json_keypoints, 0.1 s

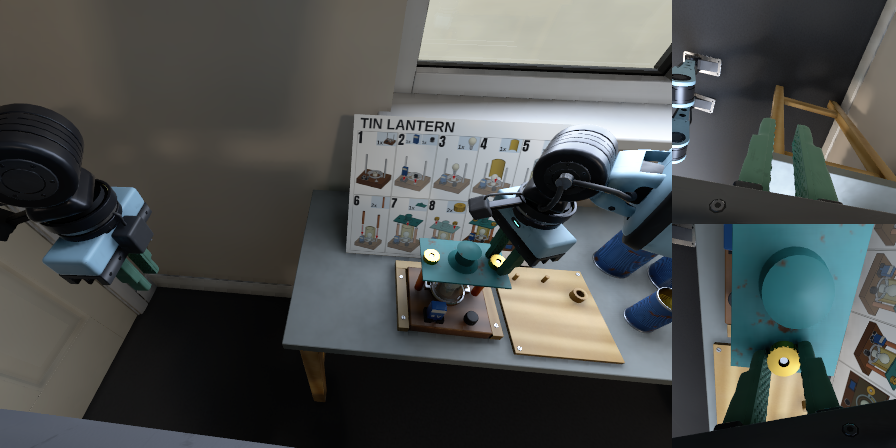R 512 -238 148, 0 1 -100, 94 34 1, 25. L 391 304 206, 0 1 -100, 100 7 0, 17. Base. Head 6 50. Camera 199 8 582, 64 7 -76, 11 -99 0
{"right": {"points": [511.2, -238.8, 268.2, 490.8, -245.4, 148.1, 532.7, -230.3, 148.4]}, "left": {"points": [390.1, 302.8, 325.8, 408.9, 304.9, 205.9, 372.3, 302.2, 205.7]}, "base": [0.0, 0.0, 0.000], "head": [0.107, 0.871]}

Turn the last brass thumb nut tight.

{"right": {"points": [510.8, -238.4, 267.3, 493.6, -234.7, 147.2, 529.8, -240.9, 147.4]}, "left": {"points": [390.3, 303.0, 325.7, 409.0, 305.0, 205.8, 372.5, 302.3, 205.6]}, "base": [0.0, -0.1, 0.000]}
